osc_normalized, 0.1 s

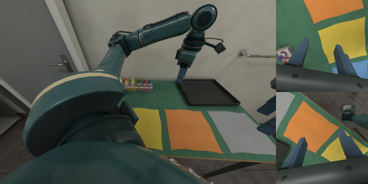R 402 27 325, -1 1 -100, -96 -27 1, 62. L 419 288 295, -1 0 -100, -90 -43 1, 50. Base. Head 60 41. Camera 71 73 520, 37 65 -66, 87 -50 0

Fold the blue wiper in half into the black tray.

[0.013, 0.003, -0.004, 0.000, 0.000, -0.068, -0.06, -0.007, -0.057, 0.027, -0.007, 0.005, -0.103, 0.04, 0.000, 0.000, 0.000, 0.000, 0.000]
